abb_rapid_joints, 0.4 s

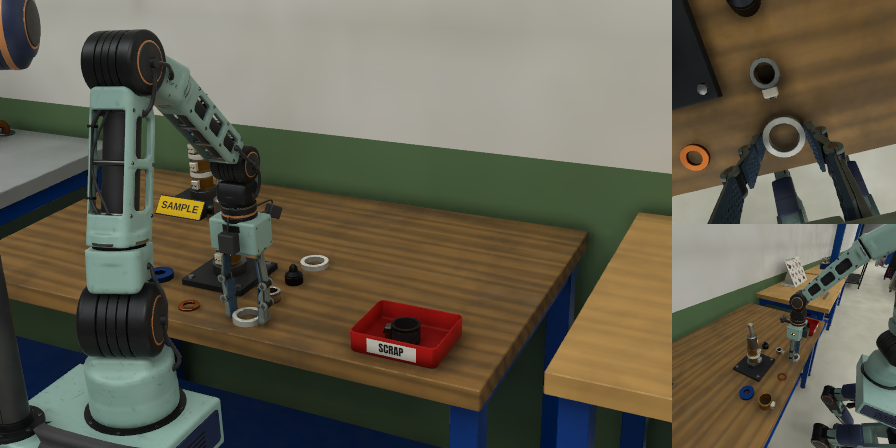R joints -20 13 -17 124 5 44 1, 402 33 24, -1 0 -100, -2 -100 0, 57. Torso joints 217. Base. Camera -905 -821 818, 82 42 -38, 44 -90 -4
MoveAbsJ [-20.4,13.0,-16.9,124.4,5.2,43.6,1.4], vmax, fine, tool0;
g_MoveTo 56.9;
Set_torso [217.2];
Set_base [0.0,0.0,0.0];

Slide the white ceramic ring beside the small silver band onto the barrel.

MoveAbsJ [-21.1,9.2,-17.1,122.1,3.4,49.5,3.2], vmax, fine, tool0;
g_MoveTo 51.1;
Set_base [0.0,0.1,0.0];
